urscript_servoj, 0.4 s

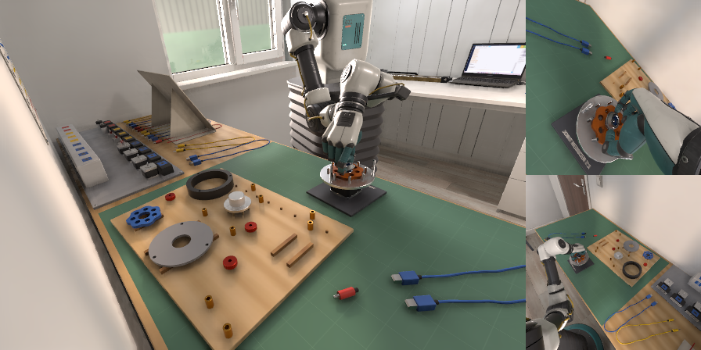R joints 24 -2 101 -31 -96 40, 502 -305 69, 0 -3 -100, 63 -77 2, 22, tips 16 21 107, 17 72 108, 6 44 65, -10 42 57, -22 41 52. Torso joints 353. Base. Camera 983 -661 387, -84 26 -48, 34 94 -9
servoj([0.4114, -0.0300, 1.7710, -0.5447, -1.6737, 0.6951])
rq_move(196)
set_thumb([0.016, 0.021, 0.107])
set_index([0.017, 0.072, 0.108])
set_middle([0.006, 0.044, 0.065])
set_ring([-0.010, 0.042, 0.057])
set_little([-0.022, 0.041, 0.052])
set_torso([0.353])
set_base([0.000, 0.000, 0.0000])

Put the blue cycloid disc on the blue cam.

servoj([0.4342, -0.0305, 1.7823, -0.5475, -1.7029, 0.6777])
set_thumb([0.016, 0.022, 0.107])
set_index([0.016, 0.072, 0.108])
set_middle([0.007, 0.043, 0.073])
set_ring([-0.010, 0.041, 0.062])
set_little([-0.022, 0.041, 0.057])
set_base([0.000, 0.000, 0.0001])
